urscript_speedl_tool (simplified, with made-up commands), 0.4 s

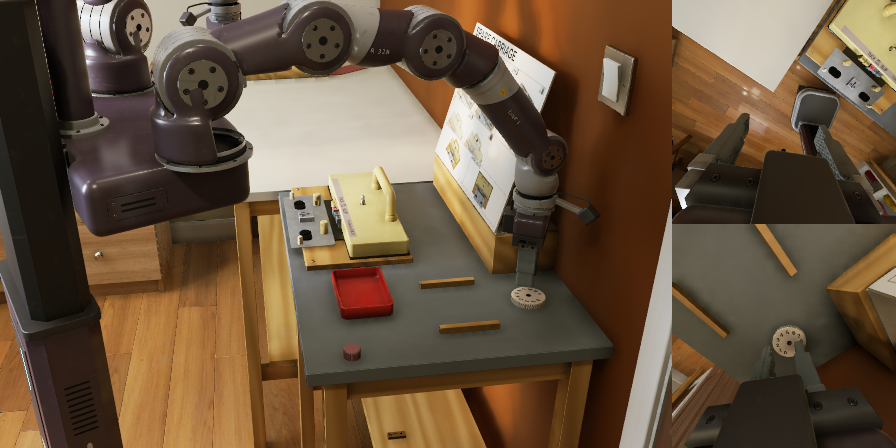R 316 630 1070, 1 100 0, 36 0 93, 30. L -232 408 1528, 0 100 0, 52 0 -85, 94. Base. Camera 688, -1 45 90, 100 1 0

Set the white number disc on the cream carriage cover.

right: speedl(in_tool([0.002, -0.004, 0.025, 0.00, 0.00, 0.00]), a=5)
right: rq_move(64)
left: speedl(in_tool([0.000, 0.000, 0.000, 0.00, 0.00, 0.00]), a=5)
left: rq_move(0)
set_base([0.000, 0.000, 0.000])
